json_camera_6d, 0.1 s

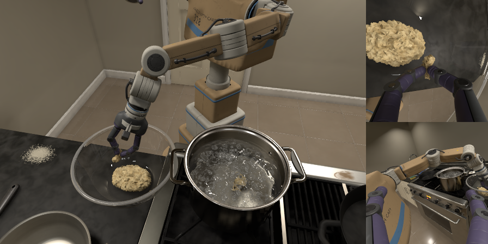R -99 -484 896, 59 59 -55, -77 61 -18, 126, tips 0 -74 146, 0 74 147. L -191 90 741, -40 77 50, -91 -35 -20, 1, tips 0 9 147, 0 -9 148. Camera 680, -1 -73 -68
{"right": {"position": [-0.099, -0.484, 0.896], "rotation": [-0.227, -0.526, -0.819, -0.774, 0.609, -0.176], "gripper": 0.126, "thumb": [0.000, -0.074, 0.146], "index": [0.000, 0.074, 0.147]}, "left": {"position": [-0.191, 0.090, 0.741], "rotation": [-0.020, 0.540, -0.841, -0.914, -0.350, -0.203], "gripper": 0.001, "thumb": [0.000, 0.009, 0.147], "index": [0.000, -0.009, 0.148]}}

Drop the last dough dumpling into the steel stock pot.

{"right": {"position": [-0.099, -0.484, 0.896], "rotation": [-0.226, -0.527, -0.819, -0.774, 0.608, -0.177], "gripper": 0.126, "thumb": [0.000, -0.074, 0.146], "index": [0.000, 0.074, 0.147]}, "left": {"position": [-0.189, 0.085, 0.736], "rotation": [-0.023, 0.534, -0.845, -0.912, -0.358, -0.201], "gripper": 0.000, "thumb": [0.000, 0.005, 0.145], "index": [0.000, -0.004, 0.146]}}
